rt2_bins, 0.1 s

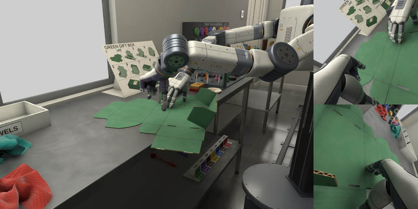R 628 141 14, 13 -7 -99, 58 81 2, 96, tips 15 -12 122, 21 106 124, 4 107 125, -13 106 122, -28 103 103. L 704 394 106, 10 -10 -99, -58 81 -14, 60, tips 15 4 125, 15 -97 126, 7 -44 75, -10 -40 66, -22 -39 60. Base. Camera 637 1125 348, 8 -94 -33, -100 -8 -2

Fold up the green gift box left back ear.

0 128 128 128 128 128 128 19 128 128 128 128 128 128 128 128 128 128 128 128 128 128 128 131 131 125 131 125 133 127 128 125 127 128 129 128 128 128 128 128 128 128 128 128 128 128 128 128
